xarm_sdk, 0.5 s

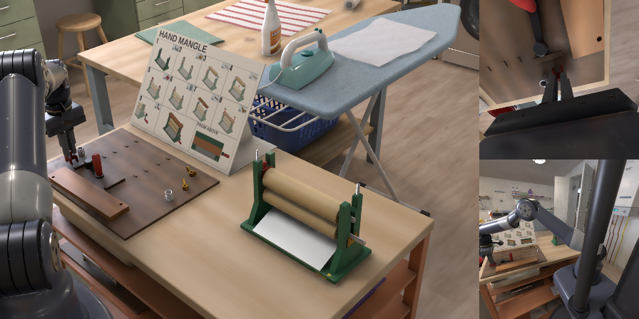R 428 516 46, 1 0 -100, -100 -2 -1, 9. Base. Camera -169 -763 860, 58 60 -55, 70 -71 -4
arm.set_servo_cartesian([427.7, 516.3, 45.7, -179.6, 0.0, -88.6])
arm.set_gripper_position(67)
base.move(0.0, 0.0, 0.0)

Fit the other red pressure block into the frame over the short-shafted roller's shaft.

arm.set_servo_cartesian([434.4, 488.3, 107.3, -179.6, 0.0, -84.4])
arm.set_gripper_position(0)
